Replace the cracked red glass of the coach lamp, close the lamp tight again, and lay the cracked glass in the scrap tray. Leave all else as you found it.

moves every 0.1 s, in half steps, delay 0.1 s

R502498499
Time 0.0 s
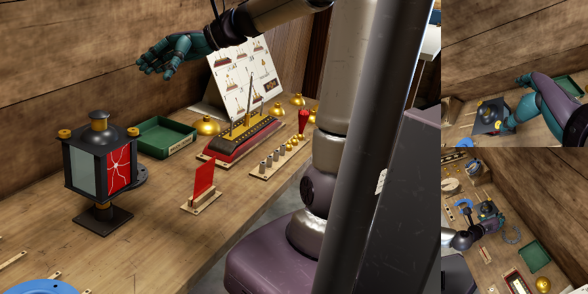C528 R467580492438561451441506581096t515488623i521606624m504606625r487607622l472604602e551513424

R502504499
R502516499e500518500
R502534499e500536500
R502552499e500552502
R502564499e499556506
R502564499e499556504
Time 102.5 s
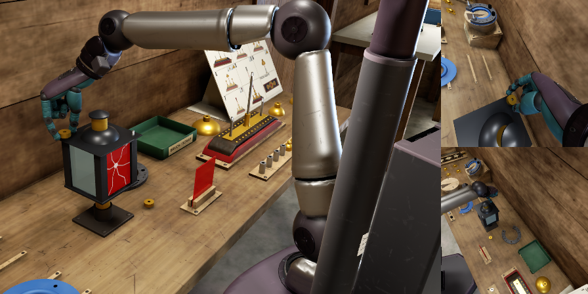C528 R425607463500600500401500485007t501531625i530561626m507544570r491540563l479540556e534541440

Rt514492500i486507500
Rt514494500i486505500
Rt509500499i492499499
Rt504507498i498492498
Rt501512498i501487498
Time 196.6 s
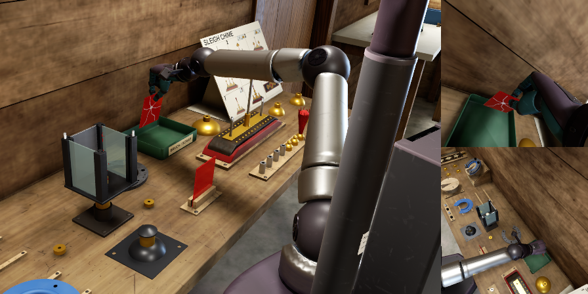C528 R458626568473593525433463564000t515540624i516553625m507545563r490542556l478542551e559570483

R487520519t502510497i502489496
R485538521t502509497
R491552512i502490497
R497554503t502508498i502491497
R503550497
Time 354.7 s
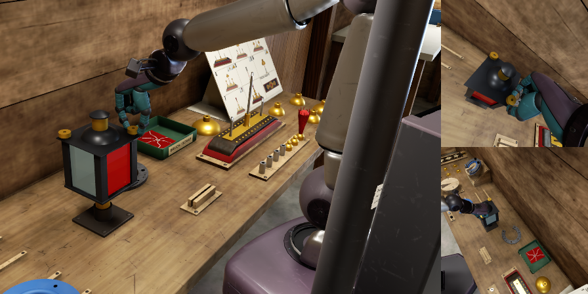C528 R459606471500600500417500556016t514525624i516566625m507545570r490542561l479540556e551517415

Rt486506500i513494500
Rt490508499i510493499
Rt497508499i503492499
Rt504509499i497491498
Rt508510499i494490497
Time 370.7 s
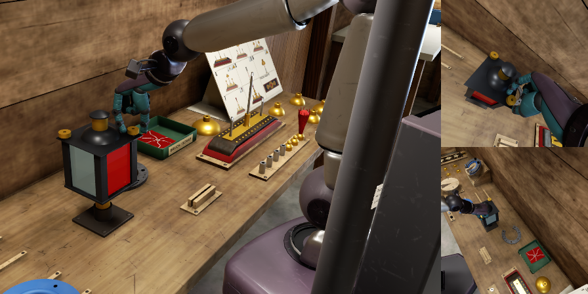C528 R459606471500600500417500556002t501534624i530557624m507545570r490542561l479540556e551517415

Rt509506500
Ri495493498
Rt508505499i495494497
Rt509505499i495494497
Rt510505498i494494496
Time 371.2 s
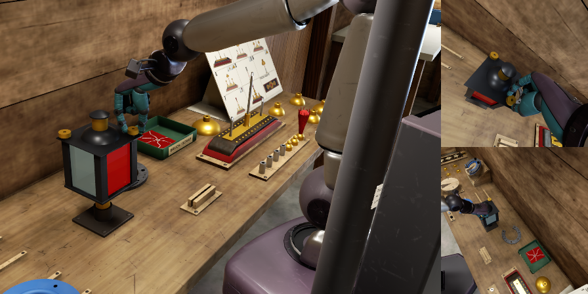C528 R459606471500600500417500556003t503533624i526558625m507545570r490542561l479540556e551517415

Rt511506498i494493497
Rt511507498i494493497
Rt510509497i495492497
Rt509510497
Rt504500500i498500500
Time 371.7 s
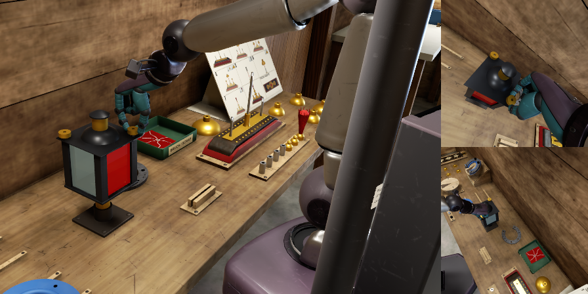C528 R459606471500600500417500556010t513528624i516562625m507545570r490542561l479540556e551517415

Rt502498500i499503500
Rt502496500i500504500
Rt499497500i502503500
Rt492500500i507501500
Rt487504500i512497500
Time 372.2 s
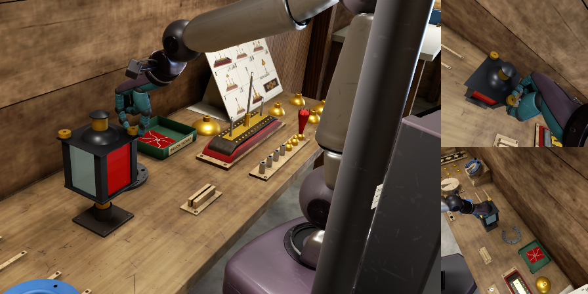C528 R459606471500600500417500556016t514524624i517566625m507545570r490542561l479540556e551517415

Rt487507500i513493500
Rt493508499i508493499
Rt500509499i500492498
Rt506510499i495490498
Rt508510499i494490498
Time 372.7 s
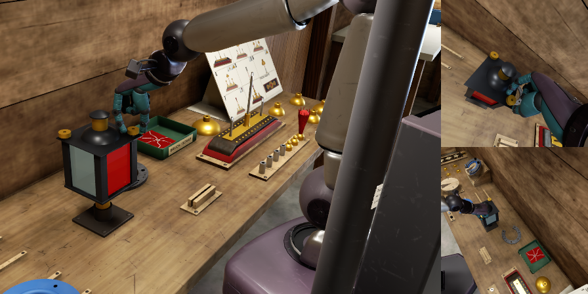C528 R459606471500600500417500556002t501534624i530557624m507545570r490542561l479540556e551517415

Rt509506500i495493498
Rt508505499i495493497
Rt509505499i495494497
Rt510505499i494494497
Rt511506498i494494497
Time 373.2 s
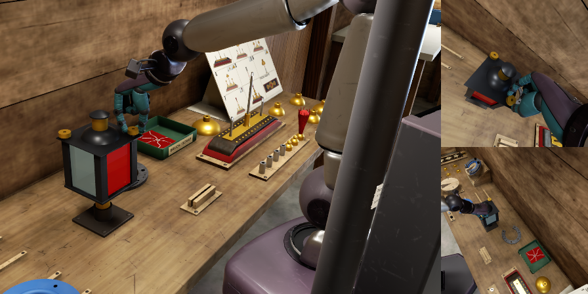C528 R459606471500600500417500556004t504532624i526558625m507545570r490542561l479540556e551517415

Rt511507498i494493497
Rt511508498i495492497
Ri496491497
Rt509510497
Rt503499499i498501499
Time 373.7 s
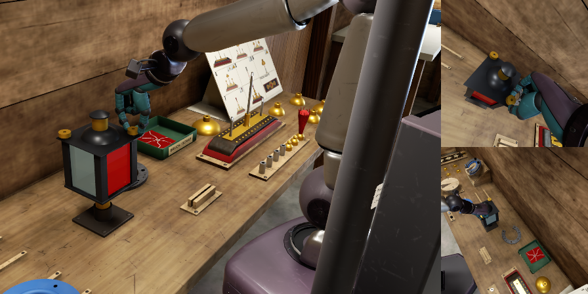C528 R459606471500600500417500556010t512528625i517562625m507545570r490542561l479540556e551517415

Rt502496499i499504499
Rt500496500i500504500
Rt496498500i505502500
Rt490502500i511498500
Rt486506500i513494500
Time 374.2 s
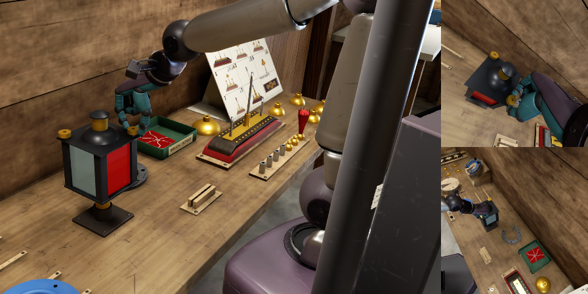C528 R459606471500600500417500556016t512524624i519566625m507545570r490542561l479540556e551517415

Rt490508500i510493500
Rt496508500i503493500
Rt504509499i497491498
Rt508510499i494490497
Rt509506500
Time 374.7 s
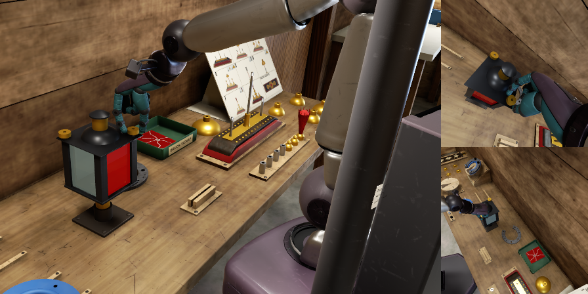C528 R459606471500600500417500556001t501535624i529557625m507545570r490542561l479540556e551517415

Ri495493498
Rt509505499i495493497
Rt510505499i494493497
Rt511506498i494493496
Rt511506498i494492497
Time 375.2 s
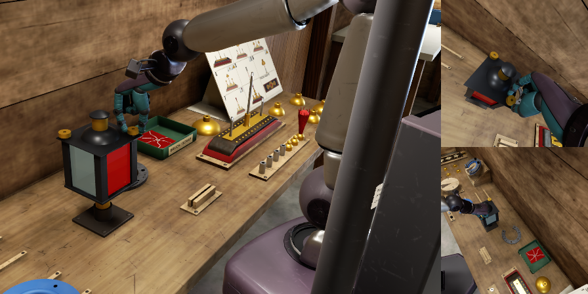C528 R459606471500600500417500556005t505532624i525560625m507545570r490542561l479540556e551517415

Rt510508498i494492497
Rt509509497i495491497
Rt508510497
Rt503499499i498500499
Rt501497500i499503500
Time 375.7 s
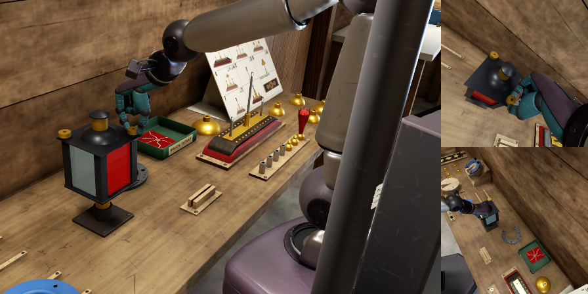C528 R459606471500600500417500556010t514528624i516562625m507545570r490542561l479540556e551517415

Rt501496500i500504500
Rt497497500i503503500
Rt491500500i508500500
Rt487504500i513496500
Rt487507500i512493500
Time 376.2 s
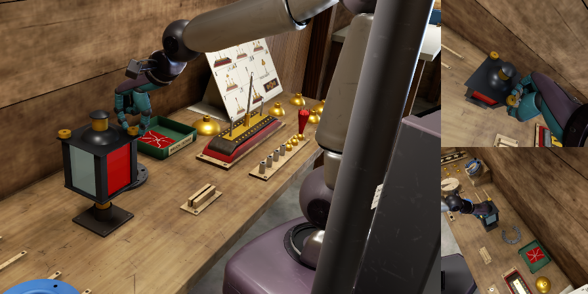C528 R459606471500600500417500556015t509525624i521566625m507545570r490542561l479540556e551517415

R502500500t494508500i506493500
Rt502509499i499491498
Rt507510499i494490497
Rt508509499i494490497
Rt508505500i495493498
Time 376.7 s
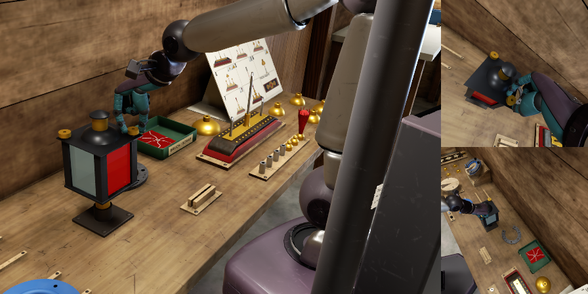C528 R459606471500600500417500556001t502535624i528556625m507545570r490542561l479540556e551517415

Rt509505500i496494498
Rt509505499i495494497
Rt510505498i495494497
Rt510506498i494493497
Rt510507498i494493497
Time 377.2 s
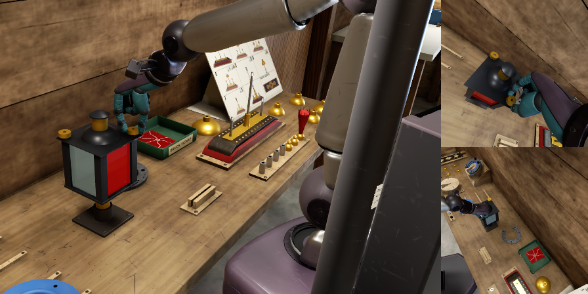C528 R459606471500600500417500556006t506531624i524559625m507545570r490542561l479540556e551517415

Rt510508498i495492497
Rt509509497i496492497
Rt508510497
Rt503498500i498503500
Rt501496500i499505500
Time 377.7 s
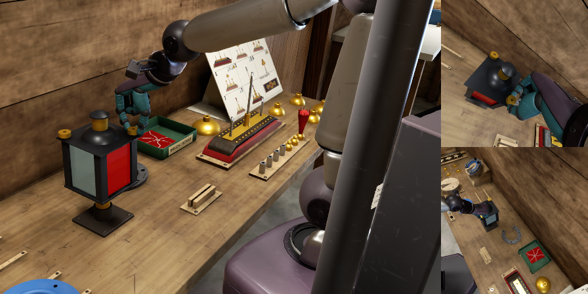C528 R459606471500600500417500556010t514528624i516561625m507545570r490542561l479540556e551517415

Rt499496500i501505500
Rt494499500i507502500
Rt488503500i511497500
Rt486507500i513494500
Rt491508499i509493499
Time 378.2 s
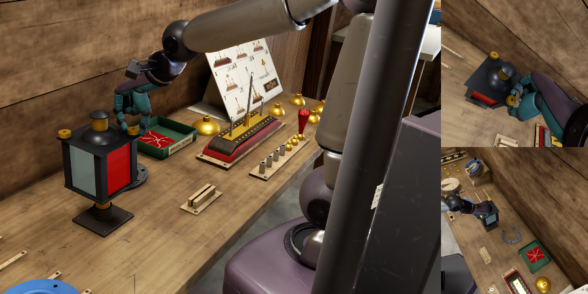C528 R459606471500600500417500556012t503527625i527563625m507545570r490542561l479540556e551517415

Rt499508499i502492499
Rt506509499i496490498
Rt508510499i494490497
Rt508506500i495493498
Rt508505500i495494498
